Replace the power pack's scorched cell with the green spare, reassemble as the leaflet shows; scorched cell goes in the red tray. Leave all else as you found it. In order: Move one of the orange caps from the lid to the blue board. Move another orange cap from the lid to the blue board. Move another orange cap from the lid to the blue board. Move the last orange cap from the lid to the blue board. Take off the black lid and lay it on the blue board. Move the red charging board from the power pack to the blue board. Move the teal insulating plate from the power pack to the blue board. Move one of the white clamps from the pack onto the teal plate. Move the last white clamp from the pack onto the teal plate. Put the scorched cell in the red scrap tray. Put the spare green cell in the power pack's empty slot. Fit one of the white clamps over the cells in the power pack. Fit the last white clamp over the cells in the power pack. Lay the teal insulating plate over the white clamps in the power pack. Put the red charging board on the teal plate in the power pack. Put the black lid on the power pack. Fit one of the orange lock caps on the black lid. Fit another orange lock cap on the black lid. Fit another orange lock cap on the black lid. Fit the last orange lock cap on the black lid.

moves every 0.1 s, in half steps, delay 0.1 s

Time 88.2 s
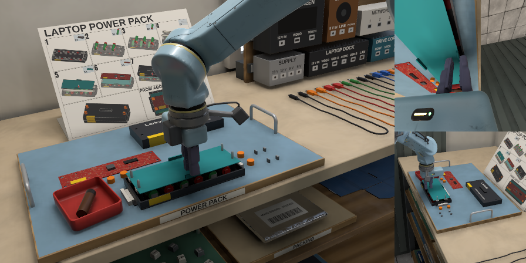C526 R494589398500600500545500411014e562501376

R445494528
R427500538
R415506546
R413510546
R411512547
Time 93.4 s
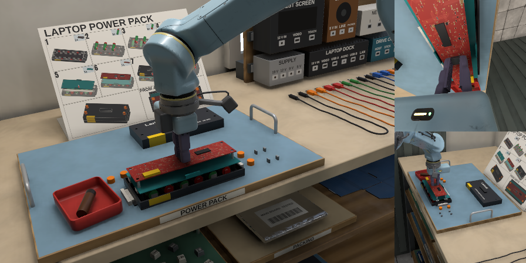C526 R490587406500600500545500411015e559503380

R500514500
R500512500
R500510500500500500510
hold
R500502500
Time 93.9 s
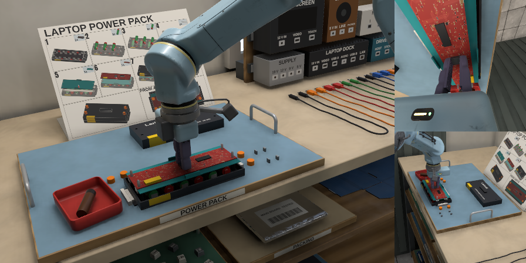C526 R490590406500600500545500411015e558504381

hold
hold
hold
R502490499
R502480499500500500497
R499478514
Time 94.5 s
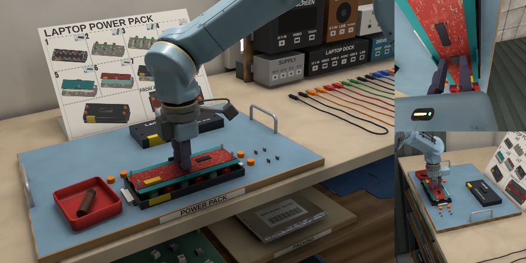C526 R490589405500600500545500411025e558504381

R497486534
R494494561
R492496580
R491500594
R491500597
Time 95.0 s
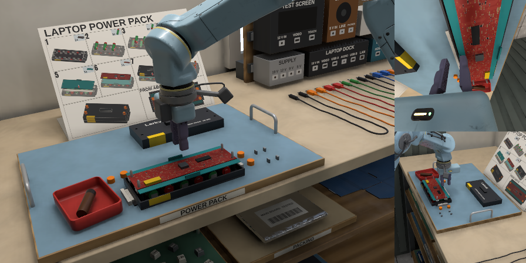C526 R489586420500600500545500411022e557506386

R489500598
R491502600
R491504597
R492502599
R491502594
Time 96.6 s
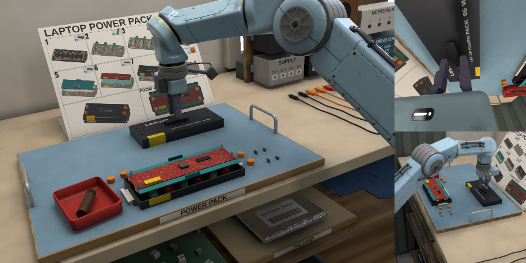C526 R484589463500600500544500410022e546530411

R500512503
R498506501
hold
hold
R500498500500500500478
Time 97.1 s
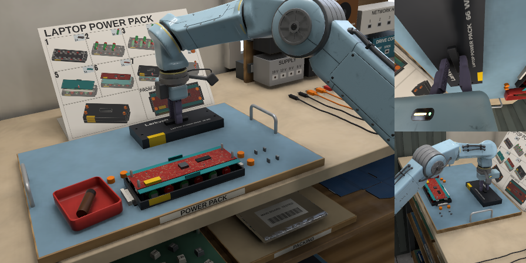C526 R484592464500600500544500410022e546531412

hold
R500500500
hold
hold
hold
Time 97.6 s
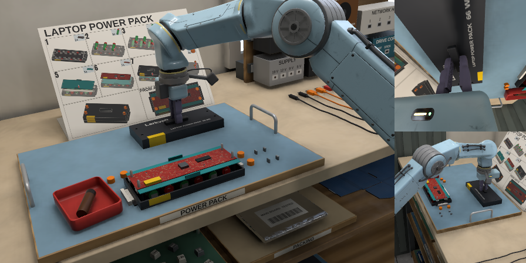C526 R484592464500600500544500410013e546532412

hold
hold
R500492500
R500484497
R501476483
R503472466
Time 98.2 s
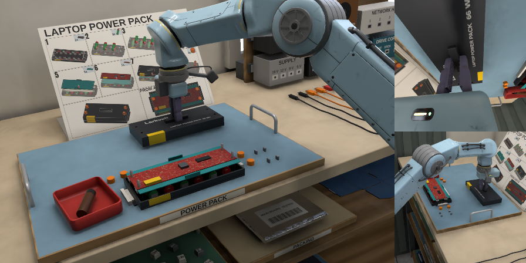C526 R484590464500600499544499410013e546531412

R505470441
R508470420
R509468406
R509470403
R509474400
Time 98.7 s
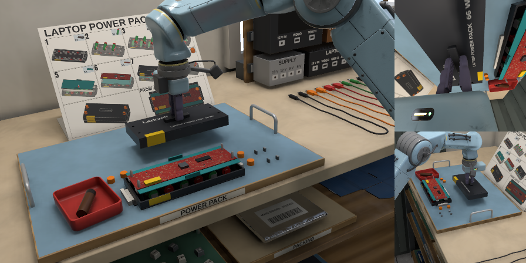C526 R486583447500600500544500410013e551518401

R511478402
R509486403
R509492403
R507498410
R508502420
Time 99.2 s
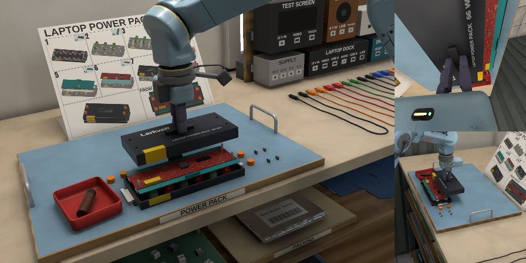C526 R489578417500600500544500410013e559505386

R506506442
R503506463
R501504483
hold
hold
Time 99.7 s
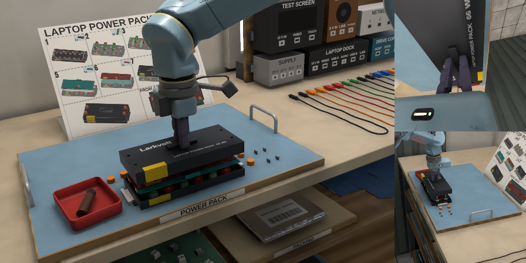C526 R490579406500600499544500410013e561502379

hold
R500510500
R500522500
R500528500
R500526500
R500522500
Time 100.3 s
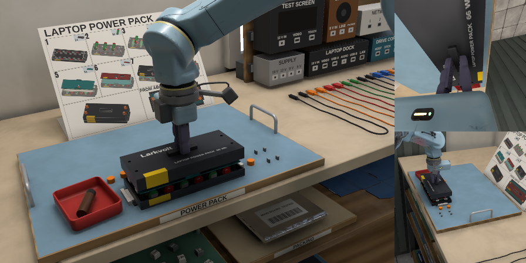C526 R490583406500600499544500410013e560502380

R500516500
R500512500
R500510500502500499510
R500508500502500499509
hold
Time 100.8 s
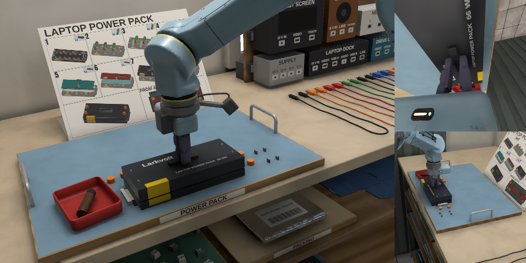C526 R490588406500600500544500410013e559503381

R500500500
hold
hold
R502486499
R497474497
R485476497
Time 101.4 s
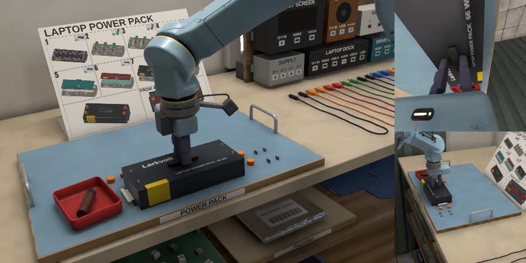C526 R490587406500600500544500410022e559503381

R464488501
R440494504
R421498507
R407502505
R403506506
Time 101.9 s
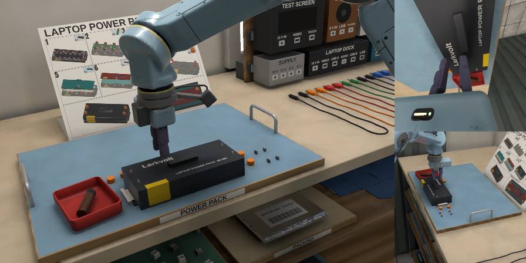C526 R478583406500600500544500410022e551508383

R410512506
R423518505
R444524503
R464530501
R481532503
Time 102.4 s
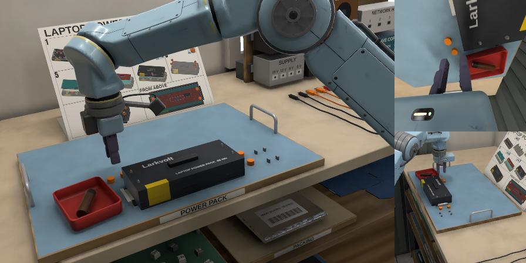C526 R456587407501600500544500410022e533524386

R493530501
R500518500
hold
hold
hold
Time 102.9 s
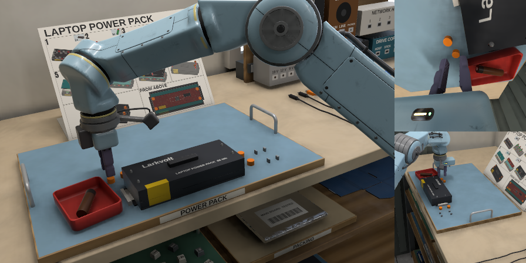C526 R454593408500600500544500410022e530527386

R502516499
R502530499
R498526501
R498514504
hold
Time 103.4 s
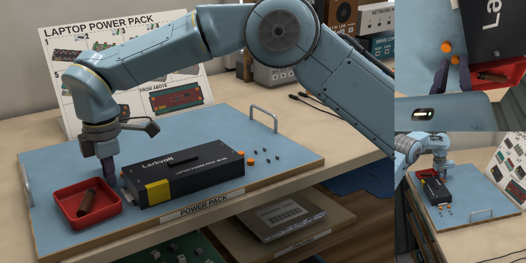C526 R454597408500600500544500410022e530528387

hold
R500500500500500500478
hold
hold
hold
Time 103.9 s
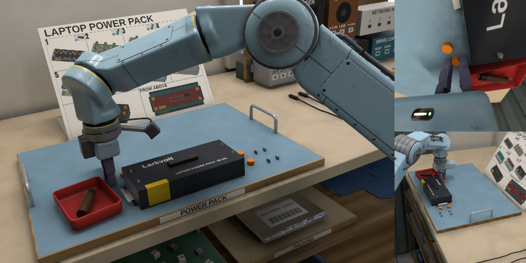C526 R453598408500600500544500410015e529528387

hold
hold
hold
hold
R500486500
R502470499
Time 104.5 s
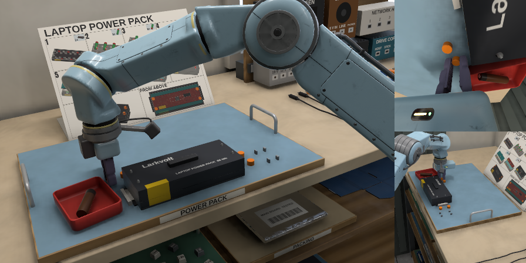C526 R453598408500600500544500410014e529528387

R509450489
R522438476
R540440458
R551456446
R556478442
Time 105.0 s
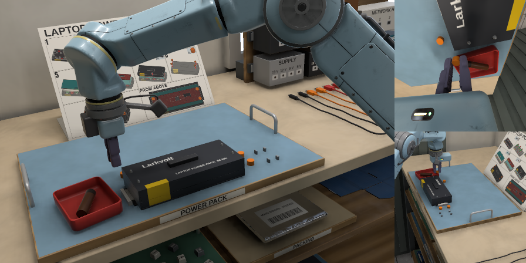C526 R460584402500600500544500410014e536520383

R552500447
R537512460
R523514475
R511510488
hold
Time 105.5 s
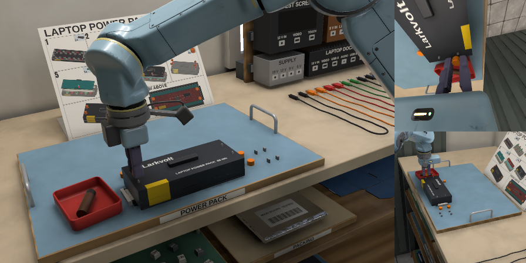C526 R470585391500600500544500410014e546509377

hold
hold
R500506500
R500512500
R498514501
R498514501
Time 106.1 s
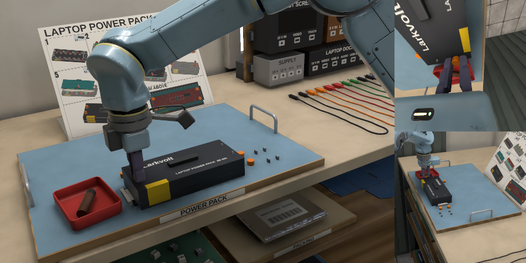C526 R471586391500600500544500410014e546509377

R500516500
R500516500
hold
R501512502
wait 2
R501504502
R501498502
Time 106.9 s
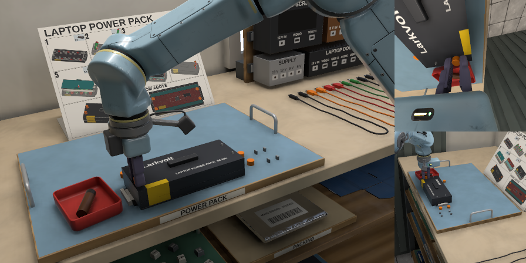C526 R470588391499600500544501410014e545510378

R501496502
hold
hold
R500496500500500500510
R500496500500500500508
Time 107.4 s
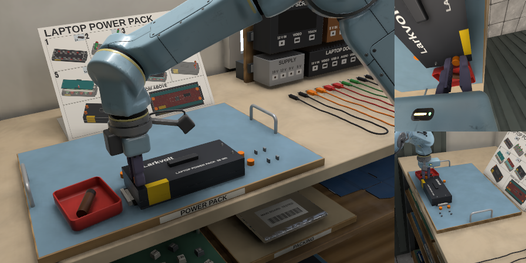C526 R470588391500600500544500410014e545510378

hold
hold
R502494499
R502482496
R498474504
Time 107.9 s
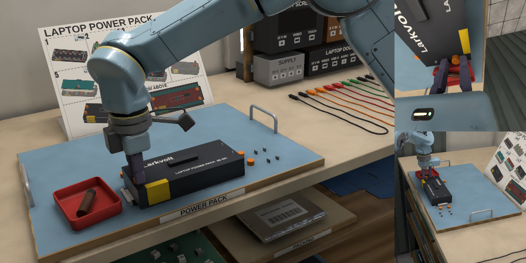C526 R471587391500600500544500410022e546510377

R488474520
R480482541
R470488560
R463496571
R464508572
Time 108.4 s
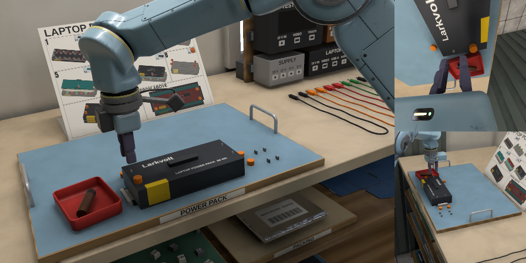C526 R465581401500600500544500410022e543512380

R470524557
R478542539
R488550523
R498546510
R501530502
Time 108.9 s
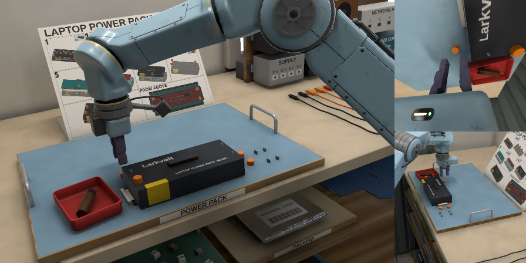C526 R459589412500600500544500410022e535523388

hold
hold
hold
hold
R499516498
R500530500
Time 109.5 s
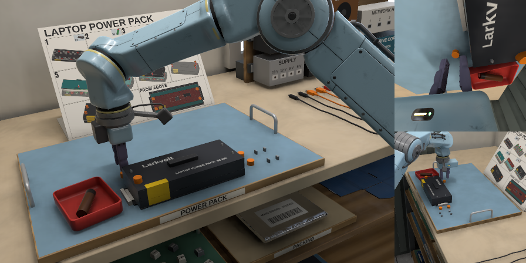C526 R460593412500600500544500410022e535523389

R498526501
R498512504
hold
hold
R500500500500500500478
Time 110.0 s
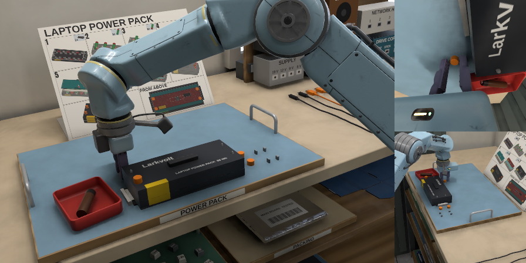C526 R459598413500600500544500410022e534525390

hold
hold
hold
hold
hold
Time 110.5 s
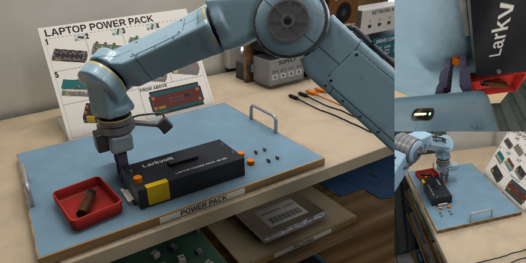C526 R459598413500600500544500410014e534525390

hold
hold
R500488500
R500472500
R500458500
R502452499
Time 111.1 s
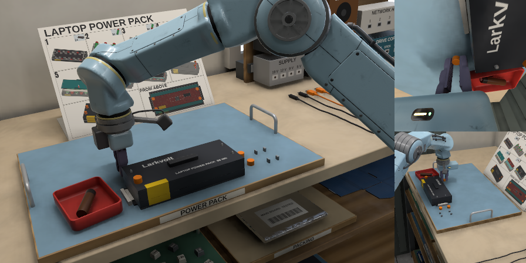C526 R459595413500600500544500410014e534524389

R507456489
R514464473
R524478454
R529488444
R524498454
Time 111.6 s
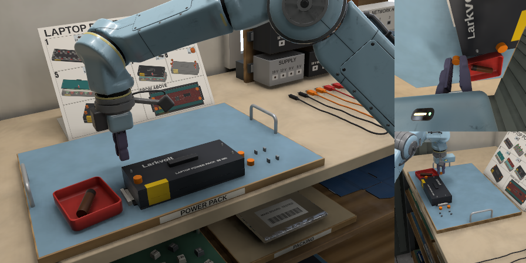C526 R462585407500600500544500410014e538518385

R514502470
R507504484
R503500495
hold
hold
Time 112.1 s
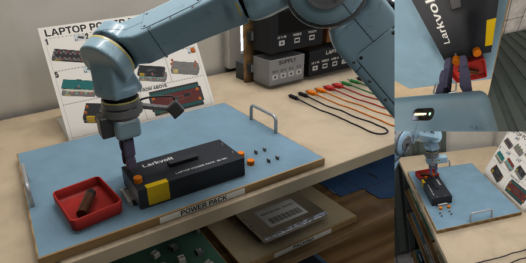C526 R466585399500600500544500410014e542514381

R498506501
R500512503
R500514503
R500512500
R500514500
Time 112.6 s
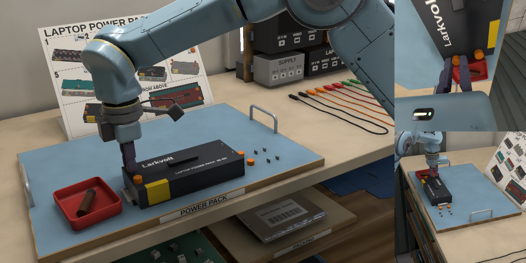C526 R466587400500600500544500410014e542514382

R500516500
R500514500
hold
hold
R501504502
R501498502
